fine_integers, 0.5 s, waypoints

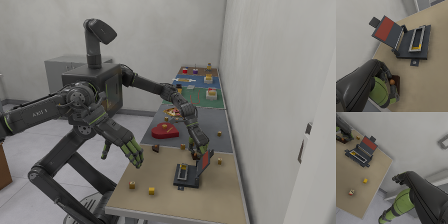R 289 -423 202, 0 0 -100, 100 -1 0, 96, tips 15 -12 123, 21 106 124, 4 106 125, -13 107 122, -28 104 102. L 519 -67 9, -1 -1 -100, -69 72 0, 12, tips 18 -28 106, 17 -66 108, 6 -44 74, -10 -40 66, -22 -39 59. Base. Camera 513 -1000 611, -13 92 -38, 99 15 3
28866,-42300,20211,22292,22090,-48,9600,1495,-1206,12306,2111,10566,12424,395,10633,12532,-1254,10669,12162,-2814,10436,10222,51870,-6669,929,11735,-29039,98,1181,1757,-2803,10603,1738,-6607,10791,612,-4361,7401,-988,-4028,6567,-2159,-3863,5913,0,0,0

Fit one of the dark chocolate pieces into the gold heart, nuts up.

28872,-42297,20214,22284,22083,-49,9600,1492,-1200,12307,2112,10562,12425,393,10631,12533,-1256,10666,12164,-2815,10434,10224,51863,-6681,776,11740,-29039,103,286,1757,-3303,10603,1818,-5744,10800,648,-4397,7424,-992,-4044,6567,-2126,-3840,5844,-24,20,-2
